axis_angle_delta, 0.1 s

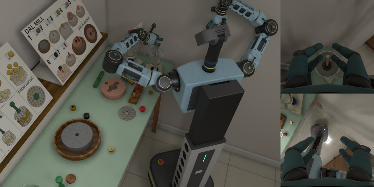R 342 -181 421, 0 0 -100, 9 -100 0, 65, tips 19 -41 131, 19 41 131, -19 40 131, -19 -41 131. L 510 107 293, 36 -74 -57, -90 -45 0, 23, tips 19 19 131, 19 -19 131, -19 -20 131, -19 20 131. Base. Camera -866 666 1386, 64 -22 -73, -27 -96 4

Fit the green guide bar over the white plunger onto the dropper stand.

right position: 0.0 0.0 0.0; rotation: -0.97 -0.20 0.15 0.1; gripper: 6.5; thumb: 0.0 0.0 0.0; index: 0.0 0.0 0.0; middle: 0.0 0.0 0.0; ring: 0.0 0.1 0.0
left position: 0.0 0.0 0.5; gripper: 2.3; thumb: 0.0 0.0 0.0; index: 0.0 0.0 0.0; middle: 0.0 0.0 0.0; ring: 0.0 0.0 0.0
base: 0.0 0.0 0.0
